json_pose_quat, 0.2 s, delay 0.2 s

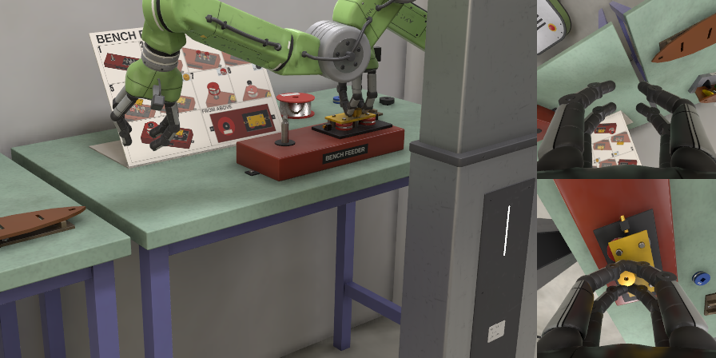R 309 -92 99, 0 0 -100, 96 -28 0, 0, tips 19 -4 147, 18 3 145, -18 4 146, -18 -2 144. L 243 480 157, 41 4 -91, 42 88 22, 30, tips 18 23 146, 18 -23 146, -18 -23 147, -18 23 147. Base. Camera -1003 1163 569, 75 -58 -33, -61 -79 0
{"right": {"position": [0.309, -0.092, 0.099], "rotation": [0.000, -0.801, -0.599, 0.001], "gripper": 0.000, "thumb": [0.019, -0.004, 0.147], "index": [0.018, 0.003, 0.145], "middle": [-0.018, 0.004, 0.146], "ring": [-0.018, -0.002, 0.144]}, "left": {"position": [0.243, 0.480, 0.157], "rotation": [0.198, 0.234, 0.950, 0.068], "gripper": 0.030, "thumb": [0.018, 0.023, 0.146], "index": [0.018, -0.023, 0.146], "middle": [-0.018, -0.023, 0.147], "ring": [-0.018, 0.023, 0.147]}, "base": [0.000, 0.000, 0.000]}

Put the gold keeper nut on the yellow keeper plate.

{"right": {"rotation": [0.000, -0.797, -0.604, 0.001], "gripper": 0.013, "thumb": [0.018, -0.016, 0.147], "index": [0.018, 0.016, 0.147], "middle": [-0.018, 0.016, 0.147], "ring": [-0.018, -0.016, 0.147]}, "left": {"rotation": [0.197, 0.234, 0.950, 0.067], "middle": [-0.018, -0.022, 0.146]}}
